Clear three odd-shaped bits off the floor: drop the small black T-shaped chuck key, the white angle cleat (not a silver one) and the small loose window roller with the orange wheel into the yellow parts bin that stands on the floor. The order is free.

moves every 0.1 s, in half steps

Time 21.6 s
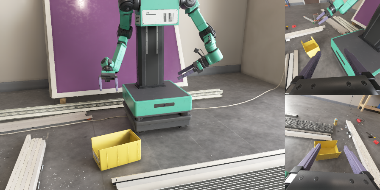C519 R451611607512547413402490481080e471537708 L552597624416552515514493599080e607543686

hold
R500498500501504491500 L507498491499498496500
R500498500504512477497 L519496473494494491495
R500500500507522458500 L534494454492490486500
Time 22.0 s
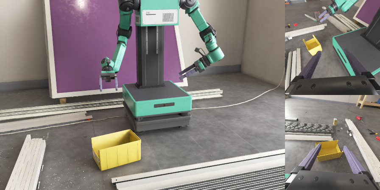C519 R451611607513547413401503487077e471537708 L555596620418556511510495599076e607543686

R500500500509532442497 L545492441490488480491
R501500502512540427500 L551492433489486477500
R499498503513546413497 L552492430487486477497
R498498501513550407500 L553490432487486477500
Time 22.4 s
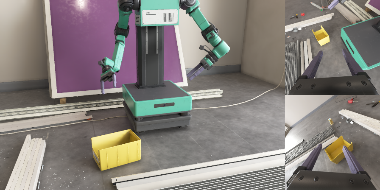C519 R451611607513547412420557519071e466536709 L566595606427569498500503600068e609541681

R500500500514552406497 L552490430488486475497
R500500500516550405500 L554490429488484475500
R500498500516550405497 L554490429487484477496
R500498500514552406500 L554488431487486477500
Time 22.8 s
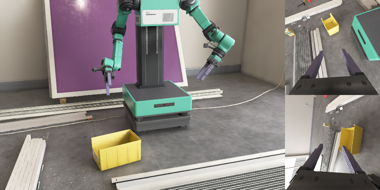C519 R451611607513547413488588545065e461533710 L577593590441579484491513599061e610539675

R500500500514552406497 L554488431488486475497
R501500502514550406500 L554488431488484475500
R500498500514550406497 L554488431486484475497
R500498500516550405500 L554488431486486475500
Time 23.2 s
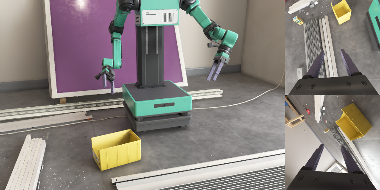C519 R451611607512547412563564543059e456531710 L589590575459586471484524596055e609536667

R498500501516550403497e469486497 L556488430486486475496
R500500500514552404500 L554486431487484477500
R498498501514552406497 L553486434487484477500
R499498503516550405500 L546488443489488478500
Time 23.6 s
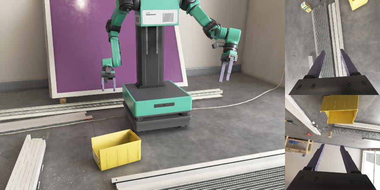C519 R451611607512547412599499513053e451529709 L601588560477588459479536591051e607533659

R501498502514550406500 L538490455491490482500
R500498500513546413500 L524494473494494490500
R500500500512542422497e472488490
R500500500510534438500 L502498499
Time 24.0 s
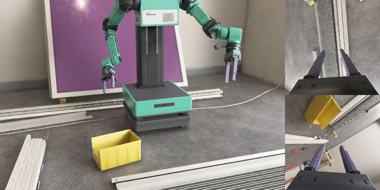C519 R451611607512547412578441479050e446527708 L605587555484588456478540589051e605531655

R500498500508524454500 L498498501
R498498501504514473500
hold
R501498502501500497500
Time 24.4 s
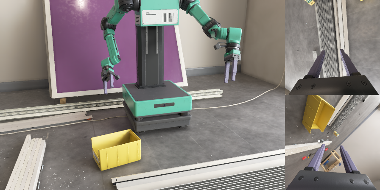C519 R451611607512547412564429471050e443526707 L605587555484588456478541589051e605531655

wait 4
L501498502
hold
hold
hold
R504500499
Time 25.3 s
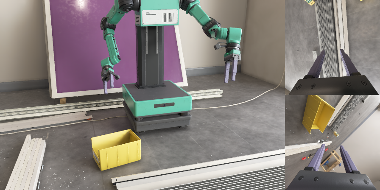C519 R451611607513547413564429471050e443525707 L605587555484588456478540589051e605531655

R515500488500500494500
R534498472504496483500
R559496453509494473500
R582490440512492465500
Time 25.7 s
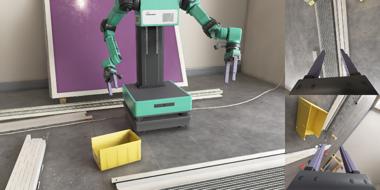C519 R461611599522548415554421470050e443529704 L605587555484588456478540589051e605531655

R602482427515488457500
R617468421520484453500e501544442
R627454419527482453500e500544429
R631440424532480455500e502542419
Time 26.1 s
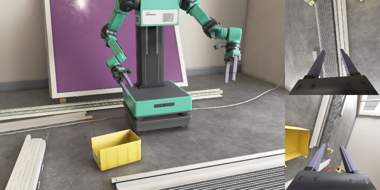C519 R486603581548549427529413461050e445539692 L605587555484588456478540589051e605531655

R628426432536478460500e503536411
R618414445539478467500e503530404
R603406457542480477500e505522399
R583402471545484489500
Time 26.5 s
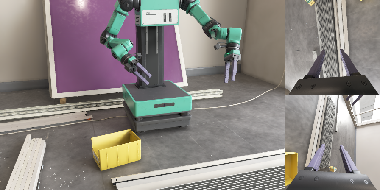C519 R510585570568554451518423439050e446546672 L605587555484588456478540589051e605531655

R561402480542488498500
R538408487537494507500
R517414493534498515500
R501420497529504519500
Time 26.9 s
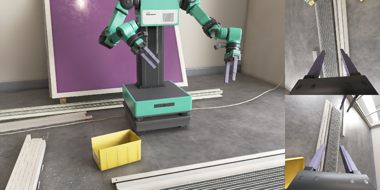C519 R517566567565570470524443421050e447545652 L605587555484588456478540589051e605531655

R489430500524510518500
R483440500518512519500
R480452499513512516500
R483462500510510513500
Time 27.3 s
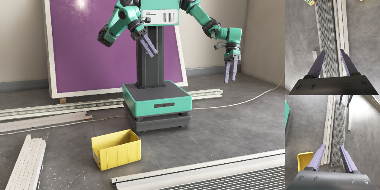C519 R514554566553581474523457413050e448540640 L605587555484588456478540589051e605531655

R487474501506506509500
R494488500501504504500
R498496501
hold
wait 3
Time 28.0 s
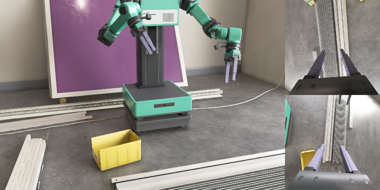C519 R513551566550583474522459411050e448539637 L605587555484588456478540589051e605531655

R499502503 L499502503
R499508503e506512498 L499508503e502508499
R500516500e506520498 L500514500e502516499
R500522500e505524496 L500520500e501522497
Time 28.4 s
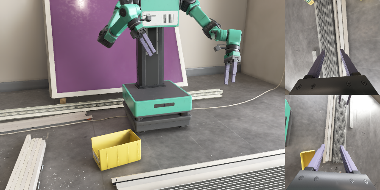C519 R513554566550583474522459411050e449541637 L605589555484588456478541589051e605533655

R501526502e503528497 L500526500e500528500
R499532503e501534497 L501532502e500536500
R501540502e501540497 L501538502e499540498
R501546502e502542499 L501544502e497544499
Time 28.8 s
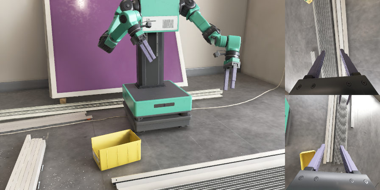C519 R513562566550583474522459411050e449548637 L605598555484588456478540589051e606541655

R501550502e501544502 L500550500e495544498
R498550501e501544502 L498550501e497544499
R498546501e502544499 L498544501e499544498
R501542502500500500500e501544497 L501542502e500544500
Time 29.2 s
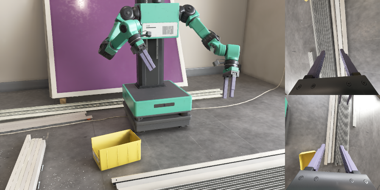C519 R512573566550583474522459411050e449558638 L605608555484588456478540589051e605550655

R501540502e503542497 L500540500e499544498
R500540500e501542497 L500540500e499542498
R500540500e501542497 L500540500e499542498
R501540502e502542499 L501542502e498544501
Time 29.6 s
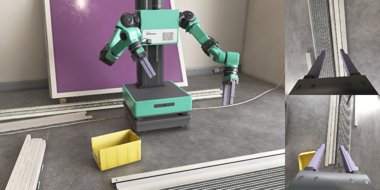C519 R513583566550583474522459411050e449568637 L605618555484588456478541589051e605560655

R499542503e502542499 L499542503e498544501
R499540503e502542499 L498538501e500542500
R500540500e501542497 L500540500e499542498
R500542500e502542499 L500542500e497542499
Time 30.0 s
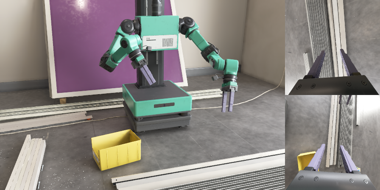C519 R513592566550583474522459411050e449577637 L605627555484588456478541589051e605569655

R500542500e500542500 L500542500e497542499
R501540502e501540497 L501538502e500542500
R501538502e501540497 L501536502e500542500
R498540501e502542499 L500540500e500542500
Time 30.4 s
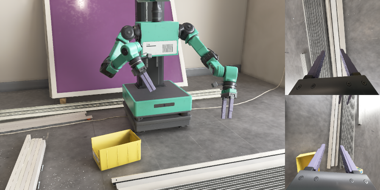C519 R513601567550583474522459411050e449586637 L605636555484588456478541589051e605578655

R498540501e501542497 L498542501e499542498
R501542502e502542499 L500542500e500542500
R501540502e501542497 L501540502e500542500
R500542500e502542499 L500540500e498544501
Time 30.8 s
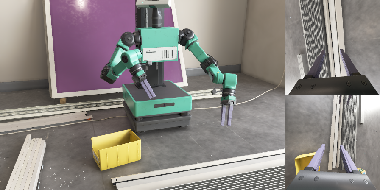C519 R513611567550583474522459411050e449596637 L605646555484588456478541589051e605588655

R500540500e501542497 L500540500e498542501
R500540500e502542499 L498540501e500542500
R501542502e500542500 L501540502e500542500
R499542503e500542500 L501542502e497542499
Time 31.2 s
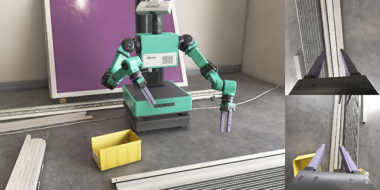C519 R513620567550583474522459411050e449605637 L605655555484588456478540589051e605597655

R498540501e500542500 L500542500e497542499
R500540500e501542497 L500540500e499542498
R500542500e501542497 L500540500e500542500
R500540500e501542497 L500538500e500542500
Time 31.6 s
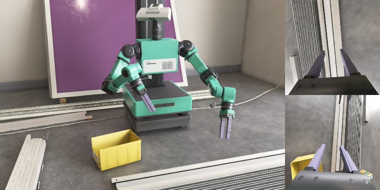C519 R513629567550583474522459411050e449614637 L605665555484588456478540589051e605606655

R500538500e501542497 L500538500e500542500
R501540502e502542499 L500540500e500544500
R501542502e500542500 L498542501e498544501
R500542500e500542500 L498542501e498544501
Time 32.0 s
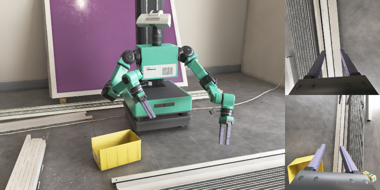C519 R513639567550583474522459411050e449624637 L605674555484588456478541589051e605616655

R498542501e502542499 L500542500e500542500
R500538500e502542499 L500538500e500542500
R500532500e500540496 L500532500e501542502
R501526502e502536493 L500526500e503538501
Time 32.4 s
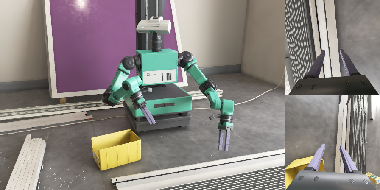C519 R513647567550583474522459411050e449633637 L605682555484588456478541589051e605625655

R499520503e501526497 L501520502e503528501
R500514500e502516499 L501512502e500516500
L500508500
R500502500
